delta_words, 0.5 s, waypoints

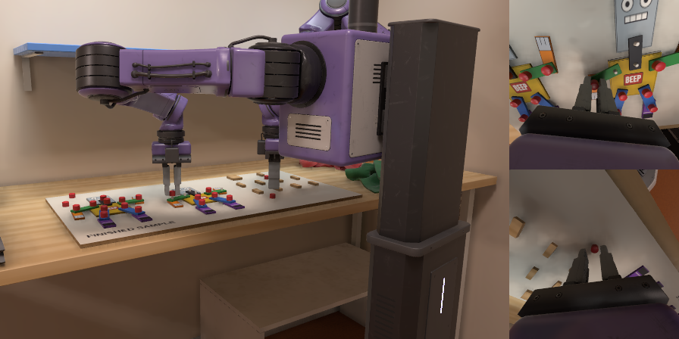R 55 271 1183, 0 100 0, -5 0 -100, 25. L -207 278 1123, 0 100 0, 98 0 21, 15. Base. Camera 321, 0 19 98, 100 -1 0

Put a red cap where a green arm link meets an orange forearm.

L down 9 close 15
